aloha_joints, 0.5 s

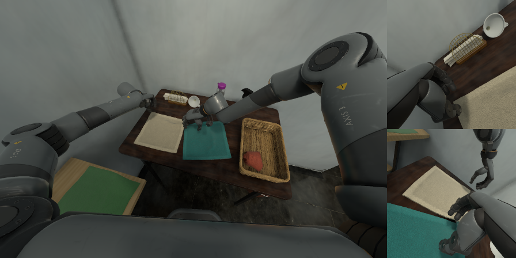R joints 102 33 -135 91 42 11 62, 564 31 795, 0 1 -100, 30 95 1, 55, tips 17 11 124, 27 82 125, 6 82 125, -16 82 121. L joints 49 55 -62 76 59 -40 27, 711 296 787, -1 -1 -100, -98 19 0, 30, tips 17 -23 123, 26 -70 125, 6 -70 124, -15 -71 121. Torso joints 610. Base. Head 3 53. Camera 125 4 1357, 60 3 -80, 5 -100 0
[0.863, 0.965, -1.081, 1.320, 1.037, -0.694, 0.470, 0.32, 0.017, -0.023, 0.123, 0.026, -0.070, 0.125, 0.006, -0.070, 0.124, -0.015, -0.071, 0.121, 1.786, 0.568, -2.364, 1.593, 0.735, 0.185, 1.078, 0.57, 0.017, 0.011, 0.124, 0.027, 0.082, 0.125, 0.006, 0.082, 0.125, -0.016, 0.082, 0.121, 0.610, 0.000, 0.000, 0.000, 0.049, 0.921]

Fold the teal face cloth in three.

[0.838, 1.045, -1.126, 1.625, 1.035, -0.683, 0.405, 0.41, 0.017, -0.018, 0.123, 0.026, -0.074, 0.125, 0.006, -0.074, 0.124, -0.015, -0.074, 0.121, 1.740, 0.589, -2.466, 1.331, 0.454, 0.574, 1.152, 0.57, 0.017, 0.011, 0.123, 0.027, 0.082, 0.124, 0.006, 0.082, 0.125, -0.016, 0.082, 0.121, 0.608, 0.000, 0.000, 0.000, 0.049, 0.920]
